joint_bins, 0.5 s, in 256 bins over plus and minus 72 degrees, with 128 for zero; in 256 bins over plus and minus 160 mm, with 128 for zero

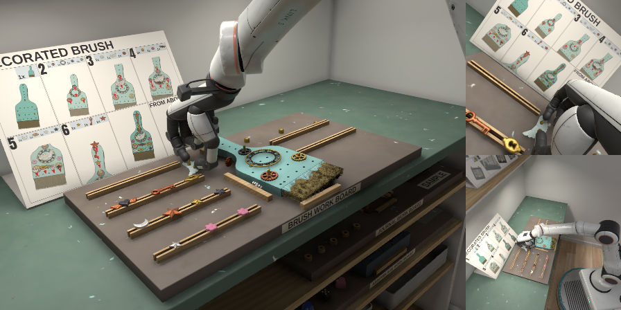R joints 35 23 100 18 25 -41, 640 -344 826, 3 -1 -100, 93 -36 3, 13, tips 24 42 155, 24 91 157, 9 62 103, -14 57 91, -31 57 81. Torso joints 369. Base. Camera 183 320 1205, 44 -80 -41, -89 -46 -4

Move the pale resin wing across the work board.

124 123 132 99 122 178 26 128 127 128 128 128 128 128 128 129 128 128 129 129 128 129 128 128 128 128
